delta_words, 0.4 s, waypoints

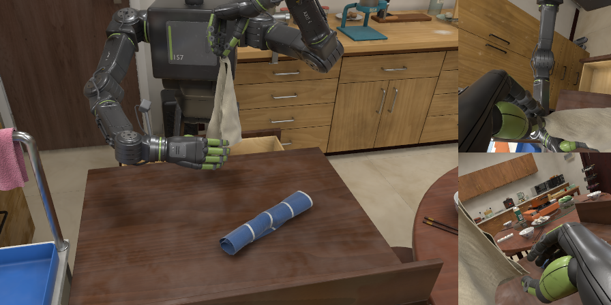R -17 550 883, 71 37 60, 70 -31 -64, 22, tips 15 28 124, 21 65 125, 4 65 125, -12 66 122, -28 68 109. L -13 331 958, -30 93 -21, 83 14 -55, 0, tips 14 -38 125, 21 -51 126, 4 -47 126, -13 -47 122, -28 -49 110. Base. Camera 1496, 1 54 84, 100 -1 0

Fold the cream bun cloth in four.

R right 9 down 5 away 8 tipaway 0 open 1t500500500i500500500m500500500r500500500l500500500 L right 0t502485495i499508498m500502499r500500500l500500500 B500500500
